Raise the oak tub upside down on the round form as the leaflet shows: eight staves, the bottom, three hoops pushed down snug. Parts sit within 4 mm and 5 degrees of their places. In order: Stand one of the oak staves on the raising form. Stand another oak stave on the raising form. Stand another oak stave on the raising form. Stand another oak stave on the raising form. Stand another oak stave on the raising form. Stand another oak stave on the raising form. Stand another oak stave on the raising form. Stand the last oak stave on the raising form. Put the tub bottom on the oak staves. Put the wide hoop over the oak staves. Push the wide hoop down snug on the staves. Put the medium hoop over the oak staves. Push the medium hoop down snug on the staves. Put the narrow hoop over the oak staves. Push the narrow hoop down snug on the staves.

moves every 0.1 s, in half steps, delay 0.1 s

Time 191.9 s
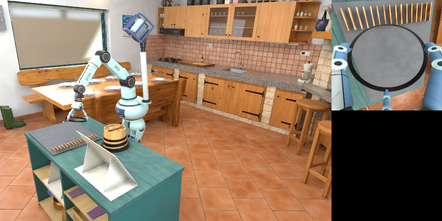C520 R324686696487596476402484491142t500411642i580546640m420546640e369566760

R609464457486522496500
R611472455488522494500
R611482455492522490500
R613492453496522486500
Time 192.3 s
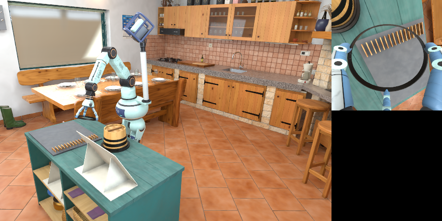C520 R352679685485594469401488511142t500411642i579546640m420546640e385558759

R615496451500522484500
R615498451500522484500
R617500451500522484500
R615500453500522486500
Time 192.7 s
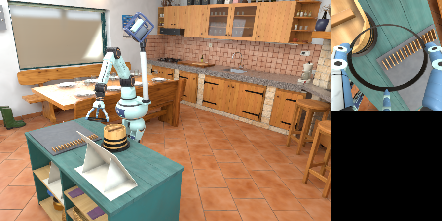C520 R377678674491595471404499528142t500411642i579546640m420546640e395559754

R615500453502522486500
R611498453502520484500
R598500459500518486500
R576500469500514490500
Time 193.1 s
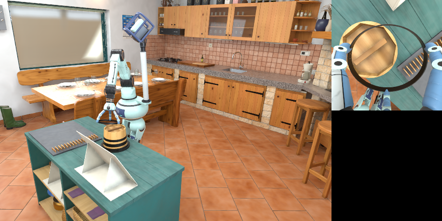C520 R401678664496596473410508543142t500411642i579546640m420546640e405562748

R550500481500510492500
R524498490
hold
hold
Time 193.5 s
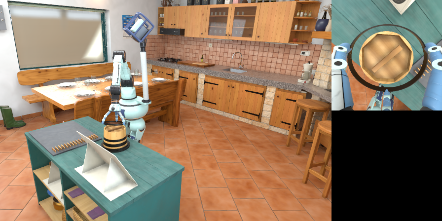C520 R408678661498596474413511547142t500411642i579546640m420546640e408564746

hold
R500514498512500498500
R500530496522500498500
R498532494524500498500t499517506i483490507m518489507
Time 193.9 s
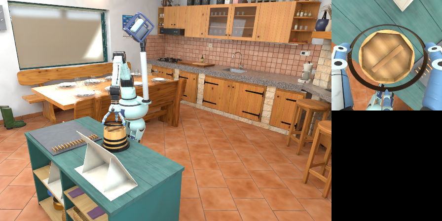C520 R408682661499598482413508548142t500411642i579546640m420546640e408568742

R498526494520500498500
R500520494516500500500
R500516494514500500500
R500516496512500500500
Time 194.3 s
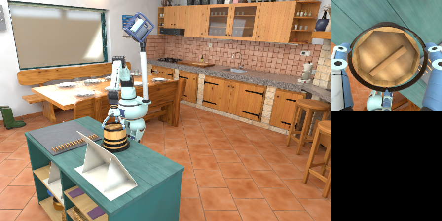C520 R408687660500600495413502549142t500411642i580546640m420546640e408576736

R500518498508500500500
R500520500
R500522502
R500520500
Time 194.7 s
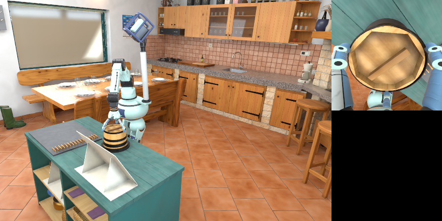C520 R408691660500600499413500549142t500411642i579546640m420546640e408580733

R498516500
R498510500
hold
hold
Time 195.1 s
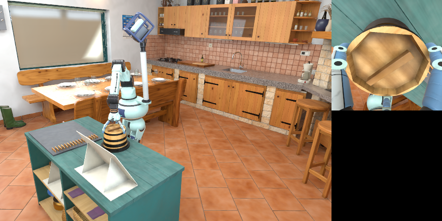C520 R408693660500600499413500549142t500411642i579546640m420546640e408581732

Rt499513505i488493506m514491507
Rt500504502i496498502m505497503
Rt500499499i501501499m499501499
Rt500497498i503502498m497502498
Rt500496497i505503497m496503497
Rt500490493i506503496m493505495
Rt500491493m496503497
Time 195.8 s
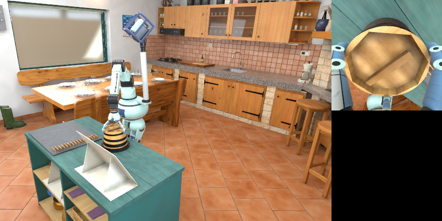C520 R408694660500600499413500549142t500406639i583549637m416548637e408581732

Rt500494496m498501498
Ri502501499
hold
R500498500t500496496i506503496m494503496
R500488500t500492493i508504494m491505494
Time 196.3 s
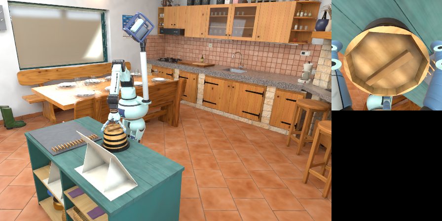C520 R408693660500600499413500549142t500398633i588551634m412551634e408581732

R502476500500498500500
R512462492498494498500
R524454480496488498500
R546462463490478498500
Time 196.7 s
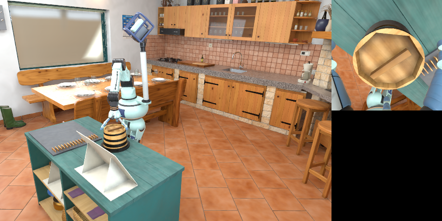C520 R411686658500600497410502545142t500391627i594554630m404555629e409578734

R571474445486466496500i501501499
R587484435482460496500
R593488427478456498500
R595490425478454500500
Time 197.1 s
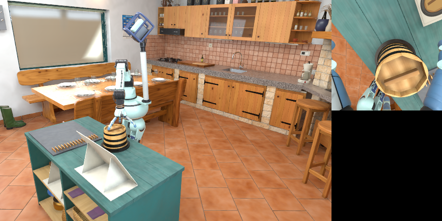C520 R428681644505599485402507516142t500391627i595555629m404555629e417582731

R593492429478456502500
R581496437478460502500
R563502449480468502500
R532514470486480500500
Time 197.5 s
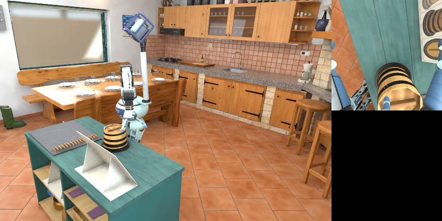C520 R446680630509596473401505485142t500391627i595555629m404555629e425591727

R502524492494490500500
R490528504
R488528506498500500500
R490526506
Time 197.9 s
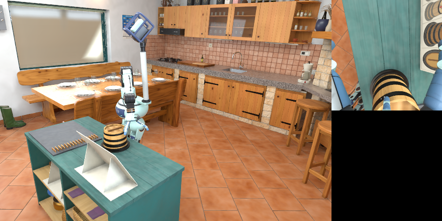C520 R446686630510595471402505481142t500391627i595555629m406554630e424593727

R494522504
R496516502m498503497
R496510500m497504496
Rm496504495
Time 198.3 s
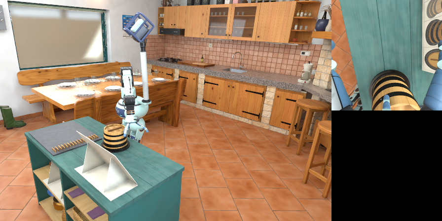C520 R446688630509595471402504481142t500391627i595555629m407553631e425594726

hold
R496508502m495505494
R496508502m495505494
R496506502m494506493
R500492498m494506492
R508474496
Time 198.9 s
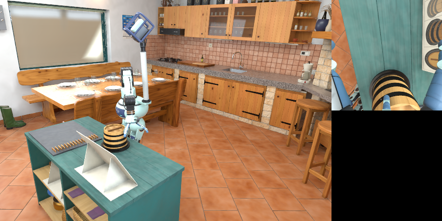C520 R446688630509595471402504481142t500391627i595555629m407553631e425594726

R518444494496498498500m494506492
R526422496494498498500m496502496
R528416502492500496500m498500499
R526422508492500496500m499499500
